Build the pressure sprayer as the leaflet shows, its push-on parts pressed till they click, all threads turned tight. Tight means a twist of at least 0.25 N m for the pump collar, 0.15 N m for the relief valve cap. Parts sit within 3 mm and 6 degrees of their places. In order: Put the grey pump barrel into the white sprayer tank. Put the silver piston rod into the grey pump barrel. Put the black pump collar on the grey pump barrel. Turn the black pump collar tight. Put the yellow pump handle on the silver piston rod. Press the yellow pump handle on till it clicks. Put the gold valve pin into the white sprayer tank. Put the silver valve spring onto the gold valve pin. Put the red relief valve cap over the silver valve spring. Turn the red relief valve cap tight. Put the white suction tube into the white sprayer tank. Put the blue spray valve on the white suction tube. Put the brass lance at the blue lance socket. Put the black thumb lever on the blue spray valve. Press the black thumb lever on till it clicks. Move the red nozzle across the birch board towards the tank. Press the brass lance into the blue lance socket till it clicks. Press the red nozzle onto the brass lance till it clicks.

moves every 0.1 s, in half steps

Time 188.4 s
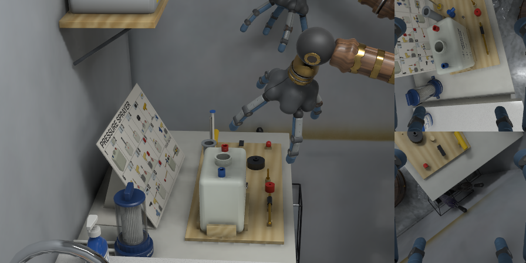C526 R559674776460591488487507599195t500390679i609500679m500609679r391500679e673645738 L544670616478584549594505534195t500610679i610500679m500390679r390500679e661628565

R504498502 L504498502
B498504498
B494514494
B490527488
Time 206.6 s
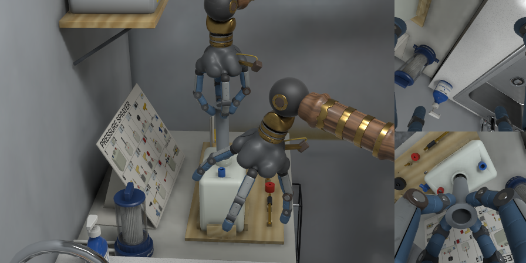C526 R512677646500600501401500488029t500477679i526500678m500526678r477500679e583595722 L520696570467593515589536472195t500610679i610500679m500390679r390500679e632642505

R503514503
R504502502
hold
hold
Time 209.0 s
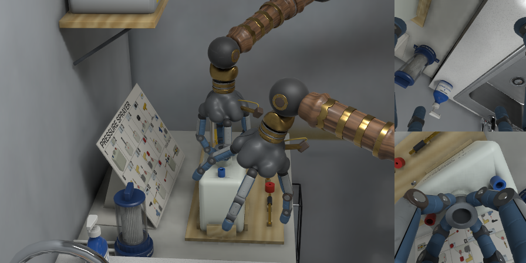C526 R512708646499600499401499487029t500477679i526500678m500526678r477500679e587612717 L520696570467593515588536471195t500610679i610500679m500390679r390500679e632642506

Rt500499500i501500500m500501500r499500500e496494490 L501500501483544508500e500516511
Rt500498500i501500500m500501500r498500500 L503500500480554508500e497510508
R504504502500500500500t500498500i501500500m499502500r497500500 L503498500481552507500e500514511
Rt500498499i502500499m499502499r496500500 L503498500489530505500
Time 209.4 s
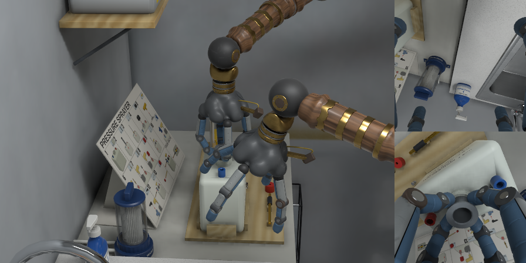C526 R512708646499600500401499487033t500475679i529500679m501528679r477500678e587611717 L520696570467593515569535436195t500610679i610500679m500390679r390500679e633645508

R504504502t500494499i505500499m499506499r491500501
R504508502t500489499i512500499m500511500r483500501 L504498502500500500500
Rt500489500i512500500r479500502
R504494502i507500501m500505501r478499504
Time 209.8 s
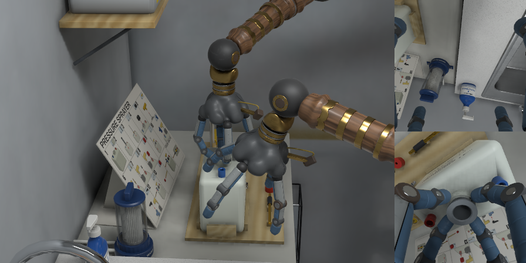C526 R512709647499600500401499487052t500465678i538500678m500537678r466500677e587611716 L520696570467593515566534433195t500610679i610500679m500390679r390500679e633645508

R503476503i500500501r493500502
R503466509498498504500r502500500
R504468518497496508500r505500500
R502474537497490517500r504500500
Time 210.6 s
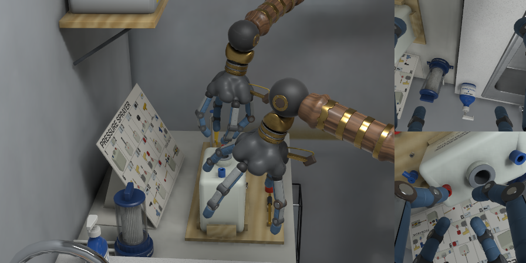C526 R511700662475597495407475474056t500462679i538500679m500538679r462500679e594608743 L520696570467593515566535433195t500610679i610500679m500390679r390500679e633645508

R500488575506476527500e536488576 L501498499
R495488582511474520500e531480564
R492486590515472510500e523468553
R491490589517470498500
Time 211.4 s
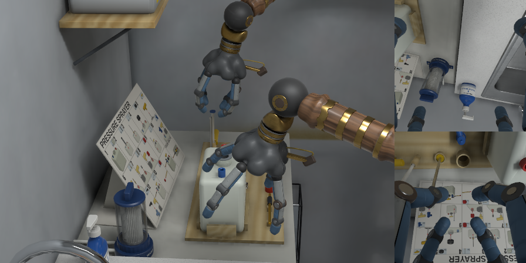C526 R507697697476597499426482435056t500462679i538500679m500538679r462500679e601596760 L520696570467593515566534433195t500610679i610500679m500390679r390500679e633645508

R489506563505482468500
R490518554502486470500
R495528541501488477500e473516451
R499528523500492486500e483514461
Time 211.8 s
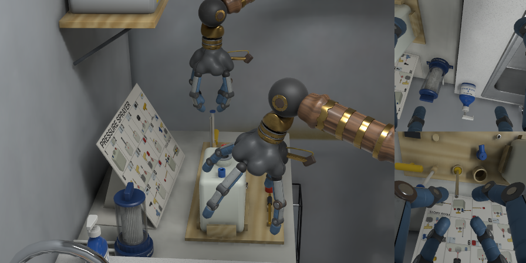C526 R505701709498600499432498427056t500462679i538500679m500538679r462500679e596598753 L520696570467593515566534433195t500610679i610500679m500390679r390500679e633645508

R503524509502498496500e491514476
R506514503
hold
hold
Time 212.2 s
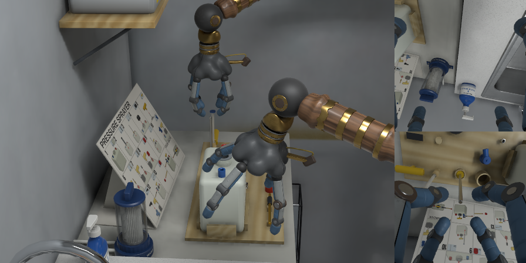C526 R505704710500600500432500426056t500462679i538500679m500538679r462500679e596599750 L520696570467593515566534433195t500610679i610500679m500390679r390500679e633645508

R503498500
R503500500t500502500i497500500m500497500r503500500
R503508500t500505500i495500500m500495500r506500500
R503518500i495500500m500495500
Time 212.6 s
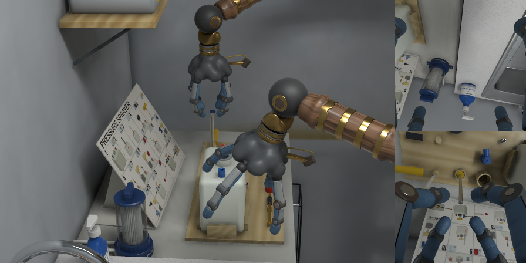C526 R505706710500600500432500426050t500465679i535500679m500535679r465500679e595600750 L520696570467593515566534433195t500610679i610500679m500390679r390500679e633645508

R503526500t500505500i495500500m500495500r506500500
R501530499t500505500i495500500m500495500r506500500
R503530500i495500500m500495500r506500500
R503526500t500505500i495500500m500495500r506500500
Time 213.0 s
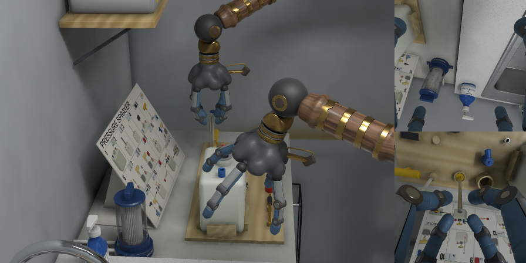C526 R504712710500600500432500426040t500470679i530500679m500530679r471500679e595604747 L520696570467593515566534433195t500610679i610500679m500390679r390500679e633645508

R503518500t500505500i494500500m500495500r506500500
R503512500t500505500i494500500m500495500r506500500
Rt500505500i494500499m500494499r506500499
Rt500505500i494500499m500494499r506500499
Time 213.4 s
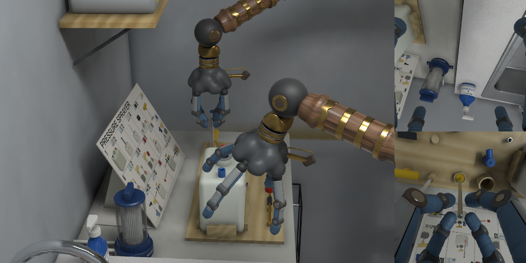C526 R504715710500600500432500426027t500477679i523500679m500523679r479500679e595606746 L520696570467593515566534433195t500610679i610500679m500390679r390500679e633645508

Rt500505500i495500500m500495500r506500500
R504498502t500505500i496500500m500496500r505500500
Rt500505500i495500500m500496500r505500500
Rt500505500i495500500m500495500r506500500
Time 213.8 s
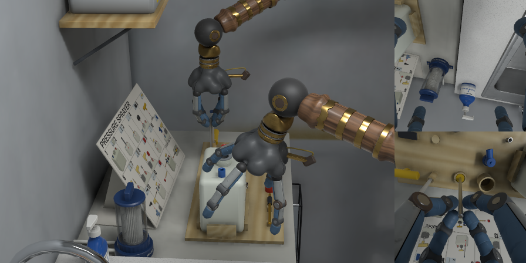C526 R504715710500600500432500426015t500483679i517500679m500518679r485500679e595606746 L520696570467593515566534433195t500610679i610500679m500390679r390500679e633645508

Rt500505500i495500500m500495500r506500500
Rt500505500i495500500m500495500r506500500
Rt500505500i494500500m500495500r507500499
R503496500t500505500i499500500m500495500r502500499
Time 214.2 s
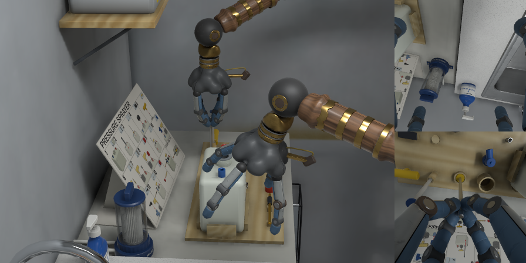C526 R504715710500600500432500426006t500488680i514500680m500514680r489500681e595606746 L520696570467593515566534433195t500610679i610500679m500390679r390500679e633645508

R503490500t500500499m500494499
R503482500t500503498i495500497m500497498r505500497e494486497
R504468502t500507496i488500494m500491494r512500494
R504454499500496500500t500512493i482500490m500486490r518500490
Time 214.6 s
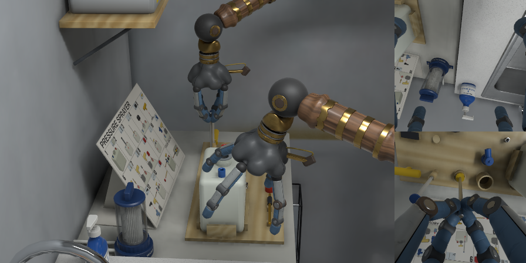C526 R504710710500600500433500426003t500489679i513500679m500512679r490500680e595603747 L520696570467593515566534433195t500610679i610500679m500390679r390500679e633645508

R504438493500490500500t500514492i479500488m500481489r521499488
R506428486500484500500
R506418472500476500500m499482489e491456505
R508414456500468500500e486450497
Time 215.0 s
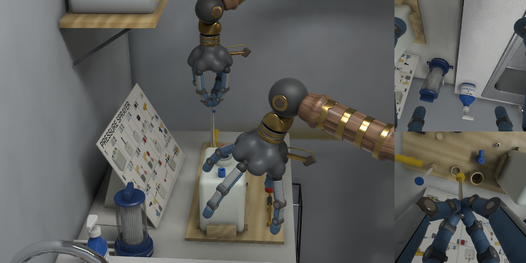C526 R505694705499600500445500417002t500489679i512500679m500511679r491500680e595595751 L520696570467593515566534433195t500610679i610500679m500390679r390500679e633645508

R510416444500464497500e482452487 Le496508504
R511424437500464497500e484460480
R512432431499464499500e481468474
R512438431500464500500e480468470
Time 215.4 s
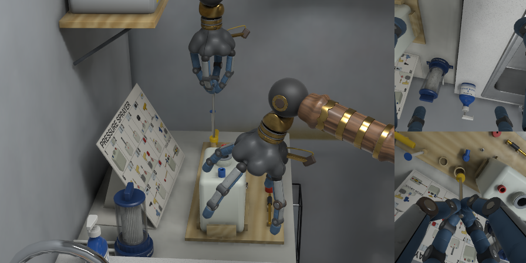C526 R506678691500600500470500405002t500489679i512500679m500511679r491500680e592585749 L520696570467593515566534433195t500610679i610500679m500390679r390500679e633645508

R513444430500464500500
R513448427499464499500
R513452424499464499500
R513456418500464500500e476478448
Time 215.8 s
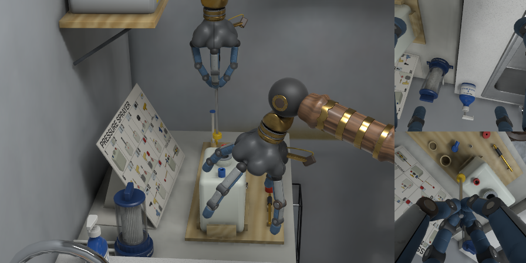C526 R508668676500600500494500400002t500489679i512500680m500511679r491500680e588580742 L520696570467593515566534433195t500610679i610500679m500390679r390500679e633645508

R515460414500464500500e477480447
R515462411500464500500e477484441 Le494504500
R515472414500470500500e480492442
R513478421499476501500e482490443
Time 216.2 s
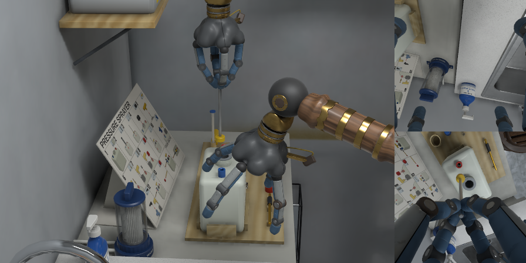C526 R510661657500600500520500402002t500489679i512500680m500511679r491500680e583575731 L520696570467593515566534433195t500610679i610500679m500390679r390500679e633646508

R513500438499482499500
R508510456500486500500
R506522478
R504522493499498501500
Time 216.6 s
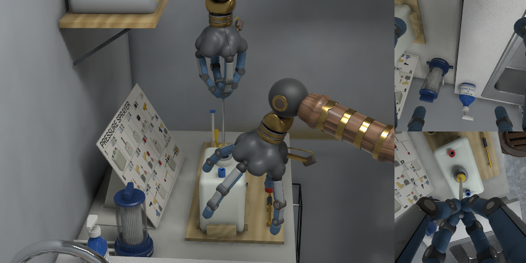C526 R512664646500600501530500405002t500489679i512500680m500511679r491500680e581577723 L520696570467593515566534433195t500610679i610500679m500390679r390500679e633645509

R504514502
hold
hold
hold
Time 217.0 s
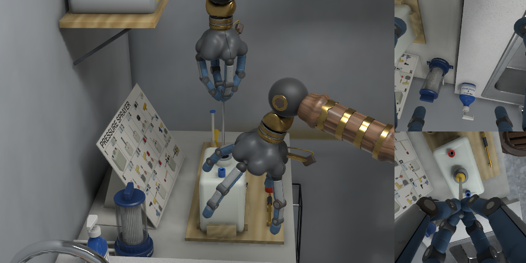C526 R512665646500600500530500405002t500489679i512500680m500511679r491500680e581578723 L520696570467593515566534433195t500610679i610500679m500390679r390500679e633645509

R503502497
R503506497
R503510500
R503512500
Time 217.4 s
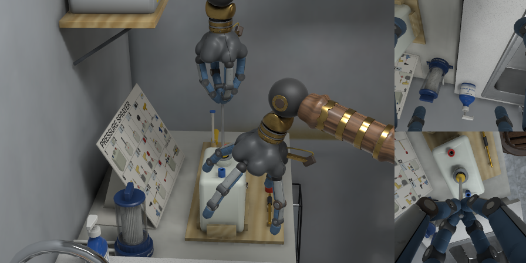C526 R511667646500600500530500405002t500489679i512500680m500511679r491500680e581579723 L520696570467593515566534433195t500610679i610500679m500390679r390500679e633645508

R504520502
R506530500
R506542500e499522487
R504552502e498524483
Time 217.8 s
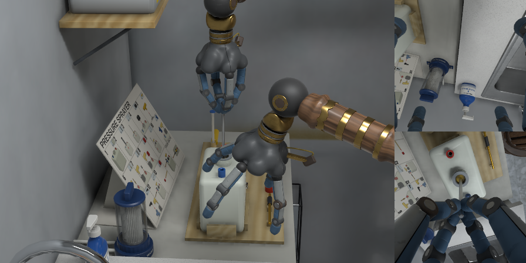C526 R512675646500600500530500405002t500489679i512500680m500511679r491500680e581583722 L520696570467593515566534433195t500610679i610500679m500390679r390500679e633646508

R503562500i480499488e499536479
R504570502e502542482
R504570502e502544479
R503562503e502540479
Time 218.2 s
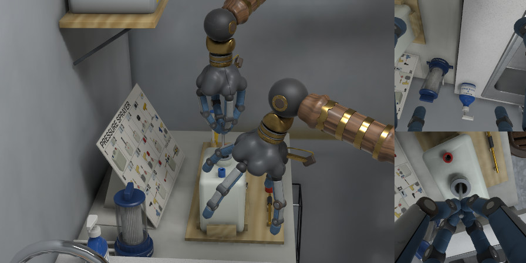C526 R512690646501600500530500405002t500489679i512500679m500511679r491500680e582591719 L520696570467593515566534433195t500610679i610500679m500390679r390500679e633645508

R504550502e502530482
R506542500
R504528502
R504520502
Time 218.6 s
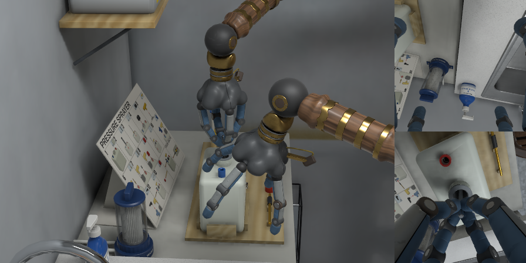C526 R512699646501600500530500405002t500489679i512500679m500511679r491500680e582597717 L520696570467593515566534433195t500610679i610500679m500390679r390500679e633645509

R503508503m500483490r520499488
R504502502
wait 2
R503498500t500510494i484499491m500487492r515499491
Rt500503498i495500497m500496497r505500497
Rt500499500i501500500m500501500r499500500
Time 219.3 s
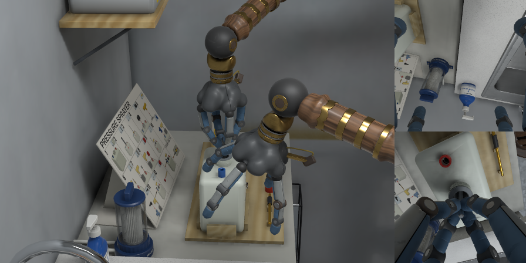C526 R512700646500600500530500405004t500489679i513500680m501512679r490500680e583598716 L520696570467593515566534433195t500610679i610500679m500390679r390500679e633645509

Rt500499500i501500500m500501500r499500500
R504486502t500498500i502500500m500502500r498500500
R504474502t500498500i502500500m500502500r498500500
R504460504500498503500t500495499i505500499m500505499r493500499
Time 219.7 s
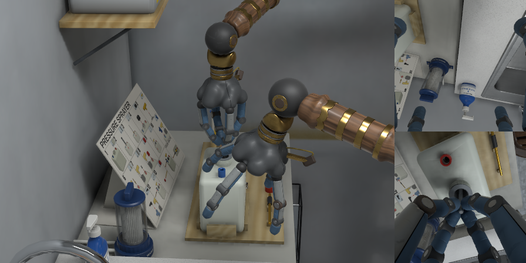C526 R512697646500600500531500405008t500486679i515500680m501514679r488500680e582597717 L520696570467593515566534433195t500610679i610500679m500390679r390500679e633645509

R507454510498496504500t500490500i509500499m500510500r488500499e498472521
R516466529498492510500t500485500i514500499m500515500r484500499e506474550
R526488550497490517500t500483500i517500500m499518500r481500500e518486580
R534508567497486523500t500482500i518500500m499519500r481500500e530496598
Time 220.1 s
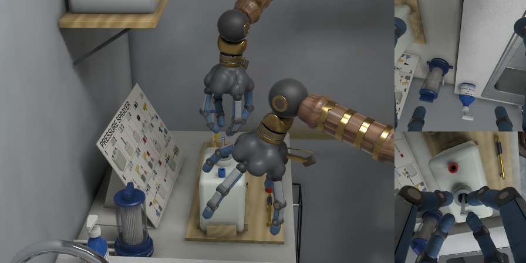C526 R515692653490599498537502407041t500469679i530500679m500530678r471500679e585591730 L520696570467593515566535433195t500610679i610500679m500390679r390500679e633645508

R539520576497480525500t500482500i519500500m500519500r481500500e539502601
R541530577499478525500t500485500i516500500m500516500r483500500e544506596
R539536576502476526500e545508585
R539544576508474523500e544512572
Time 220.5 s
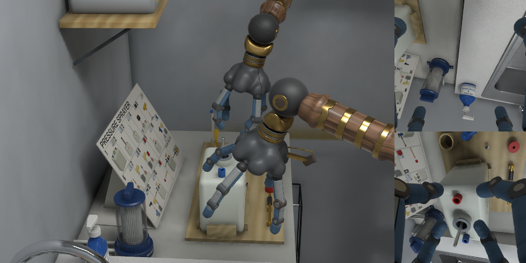C526 R522699670471596496551512415076t500452679i547500679m500547678r452500679e595591752 L520696570467593515566534433195t500610679i610500679m500390679r390500679e633645509

R538548577509474519500e541512560
R538552577512472513500e536508549
R538554580515470505500e527502537
R535556580516470496500e518496524
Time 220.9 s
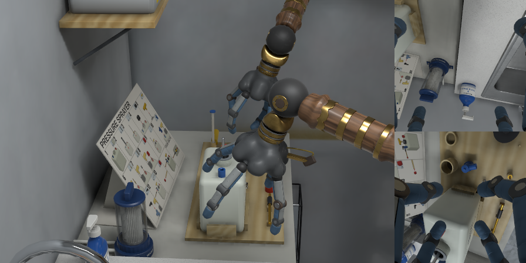C526 R530711687465594498567524430077t500451679i549500679m500548678r451500679e603593764 L520696570467593515566534433195t500610679i610500679m500390679r390500679e633645508

R532558577516472490500e510488516
R529560571513474485500
R527560566510474479500
R523560561509476475500e500518494
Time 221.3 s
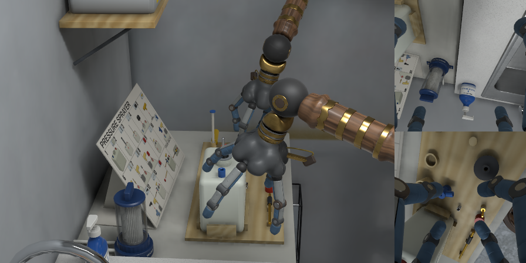C526 R536725703477597501583520448077t500451679i549500679m500548678r451500679e604591766 L520696570467593515566534433195t500610679i610500679m500390679r390500679e633645508

R521562557506478475500e507542496
R520566550503480475500e506550489
R515564541502482476500e505558482
R511558526500486480500e509568480
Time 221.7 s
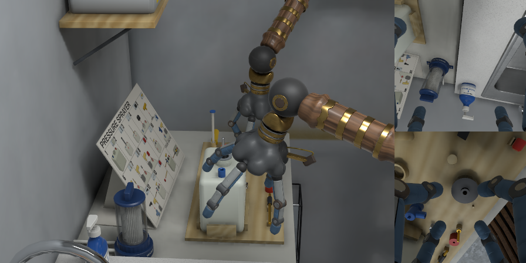C526 R539738712494600501591506460077t500451679i549500679m500548678r451500679e606602764 L520696570467593515566534433195t500610679i610500679m500390679r390500679e633645508

R508552514499490487500
R504538507500494494500
R503526503
R503512500
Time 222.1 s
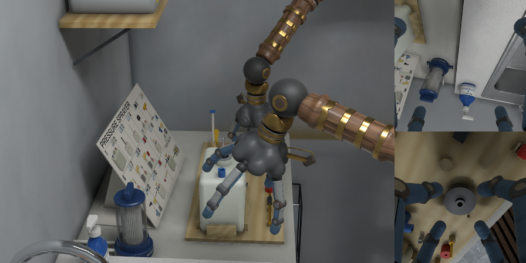C526 R540748714501600500594500465077t500451679i549500679m500548678r451500679e607611761 L520696570467593515566534433195t500610679i610500679m500390679r390500679e633646508

hold
hold
hold
R501510501
R501520501
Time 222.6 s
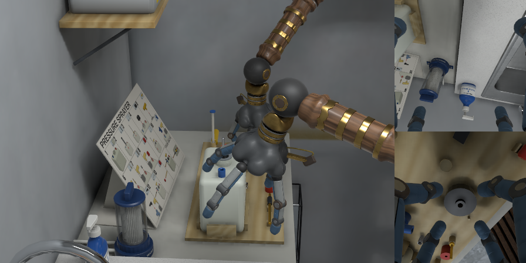C526 R540748714500600500593500465077t500451679i549500679m500548678r451500679e607612760 L520696570467593515566534433195t500610679i610500679m500390679r390500679e633646508

R503524500
R503524500
R503520503
R504512502
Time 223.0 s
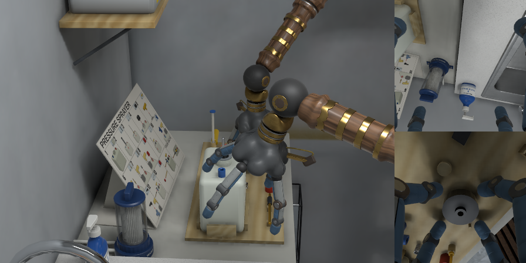C526 R540754714500600500593500464077t500451679i549500679m500548678r451500679e607616758 L520696570467593515566534433195t500610679i610500679m500390679r390500679e633646508

R503504500
hold
hold
hold
Rt500505500i496500500m500496500r505500500
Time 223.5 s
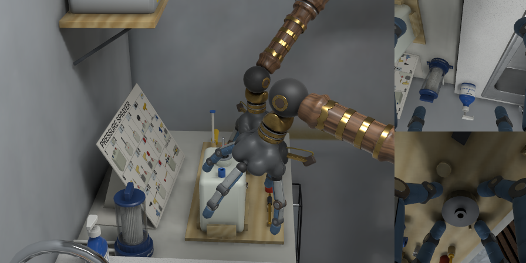C526 R540755714500600500593500465077t500451679i549500679m500548678r451500679e607617758 L520696570467593515566534433195t500610679i610500679m500390679r390500679e633646508

R503500500
Rt500505500i496500500
Rt500505500i496500500m500496500r505500500
Rt500505500i496500500r504500500
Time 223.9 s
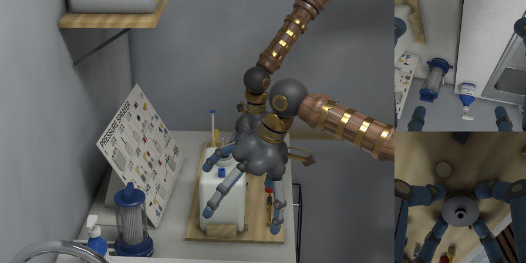C526 R540755714500600500593500465067t500457679i544500679m500544678r456500679e607617758 L520696570467593515566534433195t500610679i610500679m500390679r390500679e633646508

Rt500505500i496500500m500496500r504500500
Rt500505500i496500500m500496500r505500500
Rt500505500i496500500
Rt500505500i496500500m500496500r505500500
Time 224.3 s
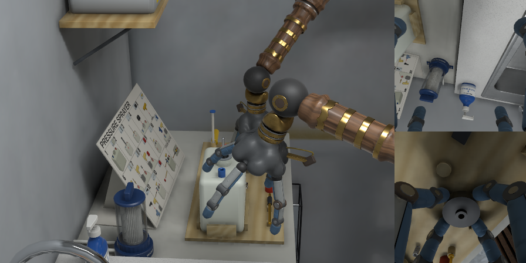C526 R540755714500600500593500465056t500464679i539500679m500540678r462500679e607617758 L520696570467593515566534433195t500610679i610500679m500390679r390500679e633646508

Rt500505500i496500500m500496500r505500500
Rt500499500i495500500m500501500r505500500
Rt500503498i496500498m500496498r504500498
R503492503t500510495i487500494m500487494r513500494
R503482500t500516493i479500490m500478491r521500490e498484504
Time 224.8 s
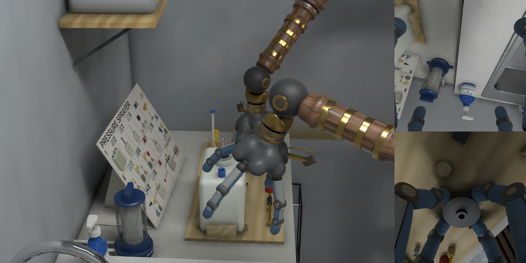C526 R540754714500600500593500465053t500466678i537500678m500539678r464500679e607617758 L520696570467593515566534433195t500610679i610500679m500390679r390500679e633646508

R501464499501496507500t500516493i477500490m500477491r522500490e498472516
R503452494501492513500i478500490r522499490e501458527
R502438487502490520500
R501430477504486527500
